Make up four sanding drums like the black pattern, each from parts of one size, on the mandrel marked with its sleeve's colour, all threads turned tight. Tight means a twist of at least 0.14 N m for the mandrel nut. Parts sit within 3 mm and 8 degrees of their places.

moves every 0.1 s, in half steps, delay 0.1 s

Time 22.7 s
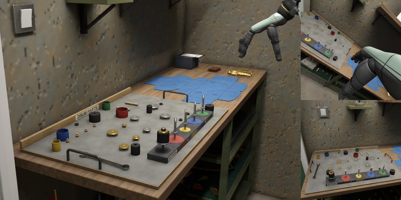C518 R606567595500600500412500547115t519487648i527625649m505626650r484626645e654574532

hold
B503500499
B512500495
B524500491
B535500486
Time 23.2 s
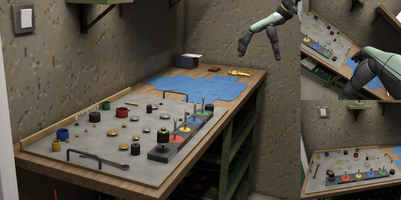C518 R605567597500600500412500548115t519487648i527625649m505626650r484626645e652574533

B544499483
B550499480
B553499480
B554499479
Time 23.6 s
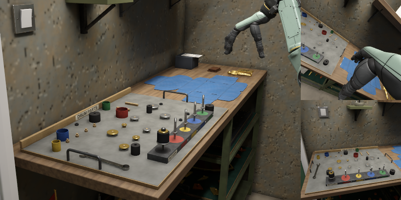C518 R593567612500600500415500553115t519487648i527625649m505626650r484626645e639575544

B553499479
B550499481
B543499484
B534499488
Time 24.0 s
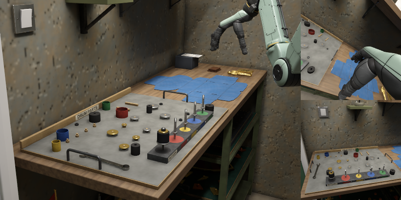C518 R581568629500600500418500558115t519487648i527625649m505626650r484626645e623574559

B523500492
B512500496
hold
hold
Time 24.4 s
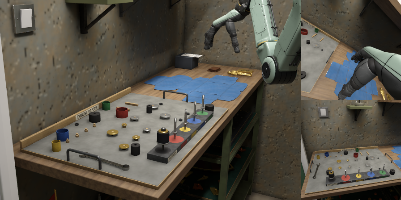C518 R577568636500600500420500560115t519487648i527625649m505626650r484626645e615574566

hold
hold
hold
hold
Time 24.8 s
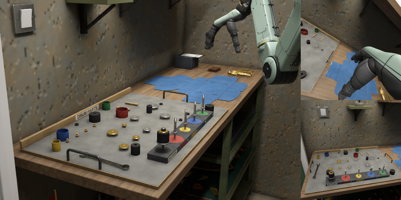C518 R578567636500600500420500560115t519487648i527625649m505626650r484626645e616574566

hold
hold
Rm500499500
Ri498500500m500482499r500490501
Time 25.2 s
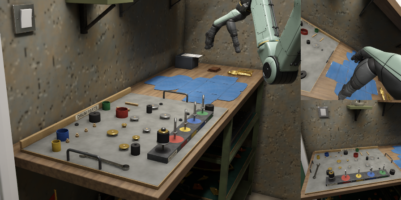C518 R578567635500600500420500560115t519487648i527625649m505626650r484626645e616574566

Ri495500500m500452485r500456495
Ri493500499m502436458r502427464
Rm503450445r503438441
Rm503476458r503470447
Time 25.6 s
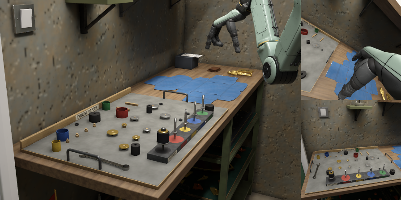C518 R578567636500600500420500560088t519487648i521625649m506565621r484563625e616574566

Rr501494472
Rm500499494r500500489
Rr500500494
hold
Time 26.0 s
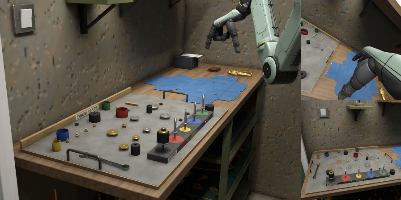C518 R578567636500600500420500560082t520487647i520625648m508553590r486548582e616574566

R495502497500498500500t500503501i500490502
R485508494500496500500t500507501i500487502
R470518489500494500500t500510501i500485501
R456528482500490500500t500510500i500488500
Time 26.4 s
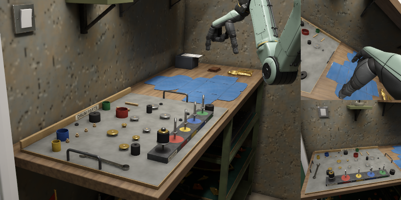C518 R575569635500600500419500558072t520492649i520614650m508553590r487548580e615575565

R445534478500486500500t500510500i500489499
R437538475500484500500t500510500i500490494
R436540473500484500500t500511500i500490488
R434540475501484502500t500510496i500495492
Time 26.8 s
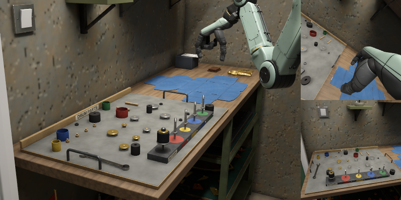C518 R562577630501600500413501549051t520505649i520598646m508553590r487548580e612577560

R434540475501484502500t500511489i500497492
R436542473500484500500t502509490i500499499
R436542473500484503500t501508501i502491495m500500497r500501498
R434540475500484503500t500499500i501499498m500499500r500501500
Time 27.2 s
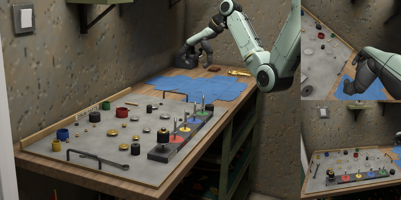C518 R548586624501600500407501537035t521519639i520593638m508553590r487548580e608578555

R434540475500486500500t499501496i500501500
R434540475501486502500t499507494i500497501m500500499r500500499
R434542475500484503500t499498498i500502500m500501500r500500501
R436542473500484503500t500499498i500501500
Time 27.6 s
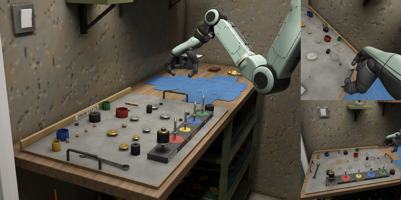C518 R533595618501600500404501526028t520523637i521589636m508552589r487549579e604579552

R436540473501484502500t500502499i500498498m500500499r500500499
R434540475501484502500t500499497i499502499m500500501r500499500
R435540476501484502500
R438538476500486500500t501497498r500500501
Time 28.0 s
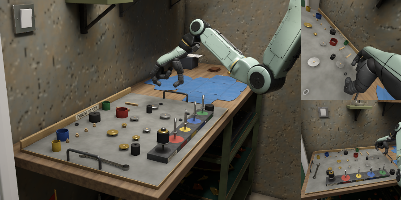C518 R518605612501600500401501514031t520521635i521591635m508553589r487548579e599578551

R445536478498486501500i500501500
R455532483500488503500
R468526490
R482518494501496502500
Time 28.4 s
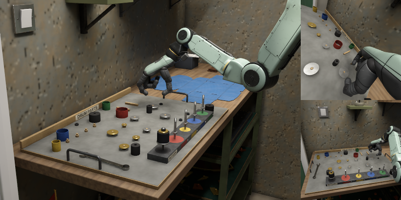C518 R507613608501600500400501504034t521520634i521593635m508553590r487548580e594576551

R493512495
hold
R500502500
hold
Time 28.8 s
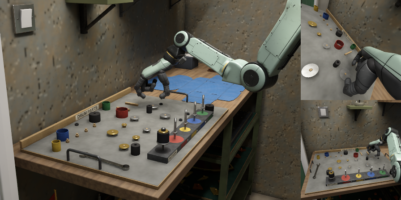C518 R505615607500600500400500503034t521520634i521593635m508553590r487549580e593576551

hold
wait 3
R502514499
R503528497
R502538499
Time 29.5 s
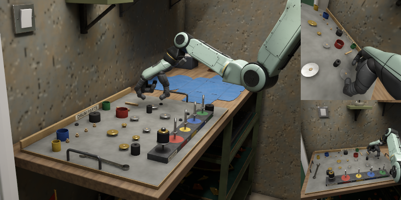C518 R505617607500600500400500503034t521520634i521593635m508553590r487549580e594576551

R502538499
R502530499
R500518500
R500508500
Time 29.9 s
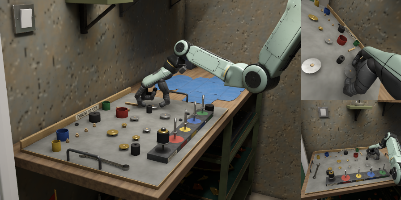C518 R505624607500600500400500503034t521520634i521593635m508553590r487549580e595577550

hold
Rt500502497i500498497
Rt501505495i501495496
Ri501495496
R500500500t501504497i501496498
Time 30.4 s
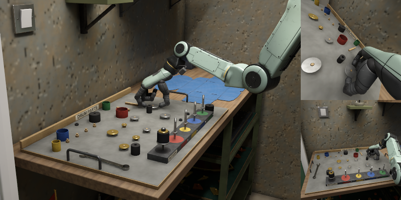C518 R505625607500600500400500503029t522523630i522589632m508553590r487549580e595577549

Rt500499501i500500499
Rt499499502m500500499r500500499
Rt499501502i500498500m500500496r500500497
Rt500503500i501496499r500500496
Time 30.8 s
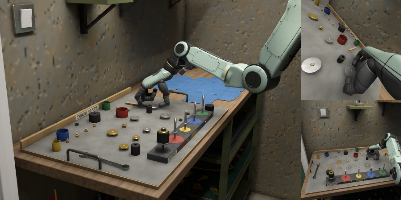C518 R505625607500600500400500503028t521523631i522589630m508553589r487549579e595577549

Rt501504498m500500496
Rt501504497i501496499m500500496r500500497
Rt501503497i500498499m500500496r500500497
R500498500t500504498i500496499m500500496r500500497
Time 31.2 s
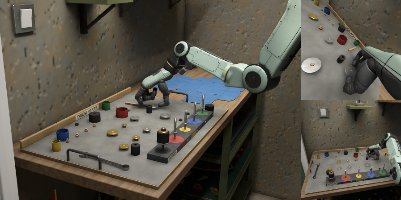C518 R505625607500600500400500503025t522525629i523586630m508553584r487549575e595577549

R500486500i500495499m500500496r500501497
R500470497t500504499r500501497
R504446483t500505499i501493498m500501497r500501497
R506432464m500501497r500501497
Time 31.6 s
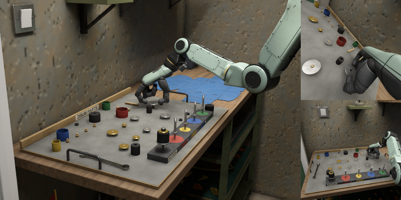C518 R506620606500600500400500503024t522526628i522587630m508553579r487550571e595577549

R513438434
R518452409
R520470397t501505499m500500499r500501499
R520480394
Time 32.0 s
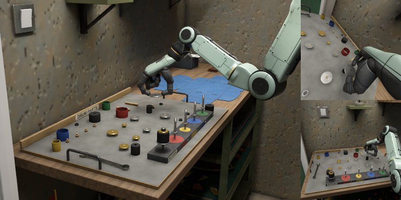C518 R509608590500600501400500503024t522526629i522586630m508554577r486550568e598580542

R520484394
R519484392
R520484391t499503499i500497500
R520484391t499503500i500498501
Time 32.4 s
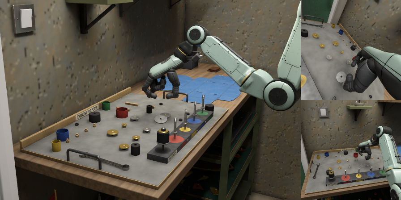C518 R513604567500600501400500503017t523531628i523580628m508554576r486551568e607585530

R517488415t500499501i500500502m500498514r500497512
R509494458t500502501i500497501
Rt500503501i500496501
Rm500501503
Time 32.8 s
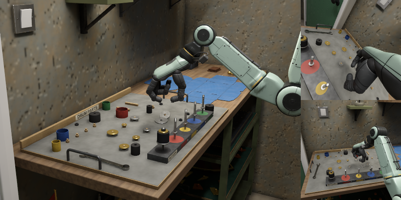C518 R516601552500600501400500503013t523533628i523578630m508552588r487548578e614586523

Rt500504500i501495500
Rt500503500i501495500
Rt500503500i501495500
Rt499503500i500495500
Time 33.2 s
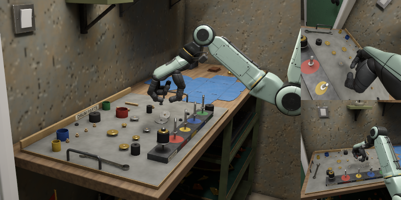C518 R516602552500600500400500503006t523537629i524572631m508552590r486548580e614586523

Ri500495500
Rt500503500i500495500
Rt500504500i500495500
Rt500505500i500495500
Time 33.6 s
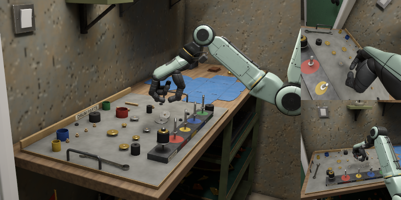C518 R516602552500600500400500503000t522540629i525566631m508552590r486548580e614586523

Rt500505500i500497500
Rt500505500
Rt500505500
Rt500505500
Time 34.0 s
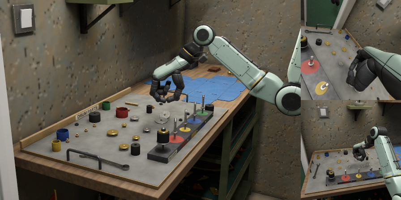C518 R516602552500600500400500503000t522546629i525563631m508552590r486548580e614586523

Rt500501499i500498499
Rt501502498i501497498m500500497r500500497
Rm500499496r500500496
Rm500500497r500500497
R500502503500502500500t500496501i499504501m500500499
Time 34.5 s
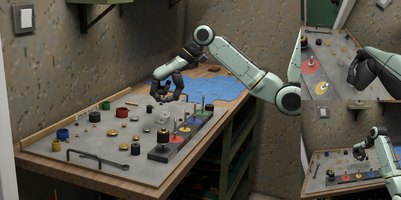C518 R516602552500600500400500503000t522548629i525563631m508552587r486548577e614586523

R500506506t499486503i497517502m500500502r500500502
R499510508503504500500t498477503i496526502m500500503r500500503
R498512513504506499500t500479502i497523501r500500503
R496514517504508499500t500486501
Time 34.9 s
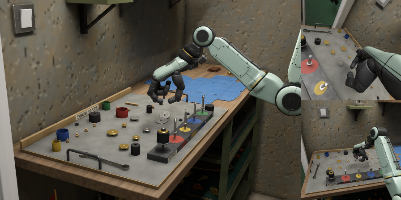C518 R516603553500600501400500505011t521535631i523578633m508552588r487548578e614586523

R496518519504508502500t500494500m500500501
R498522523506510500500t500498499
R498524525506512500500
R494524526506512500500
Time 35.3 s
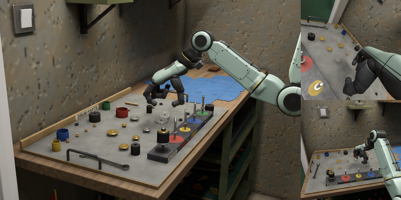C518 R515607558501600504401500511031t521521632i521591633m508552589r486548579e615586523

R494524526507512499500
R497522524507512499500
R497520521506510500500
R497518518504508499500
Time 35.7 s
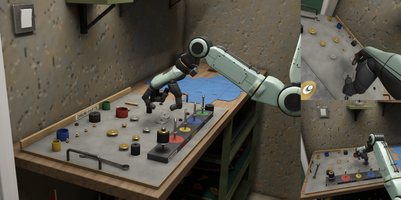C518 R514612564502600508402500521031t522521631i521591633m508552590r486548579e615586523

R497514515504506499500
R498512513503506500500
R498510510503506500500
R498508507
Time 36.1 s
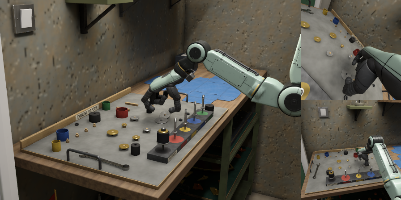C518 R513616568503599511403500526031t522521631i521591633m508552590r486548579e615586523

R500504506
R500502503500502500500
hold
R500500500
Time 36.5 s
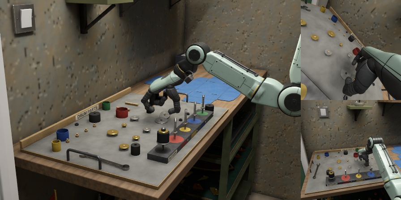C518 R513617569503599511404500528031t522521631i521591633m508552590r486548579e615586523

hold
hold
R501520504
R501540507497502500500
R502540506
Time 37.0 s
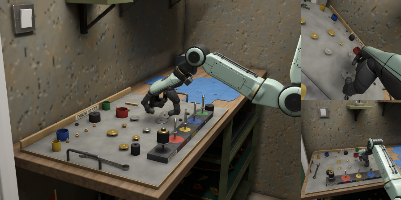C518 R513620569503599511404500528031t522521631i521591633m508552590r486548579e615586523

R503530503498502501500
R500516500
R500504500
hold
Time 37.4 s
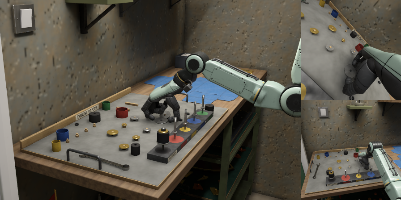C518 R513625570503599510404500530031t522521631i521591633m508552590r486548579e617587522

Rt500502498i500499498
Rt501505498i501495498
R500502500
hold
Ri501495500
Rt499498501i500498499
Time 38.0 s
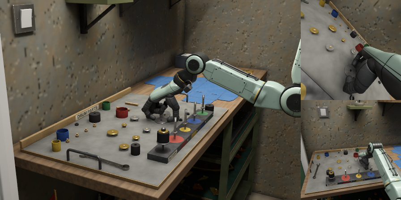C518 R513626570503599510404500530025t522526629i522587631m508552590r486548579e617587522

Rt499501501i500496499m500500497r500500498
Rm500499496r500500496
Rt501505498i501496499
Ri501495499m500500496r500500496
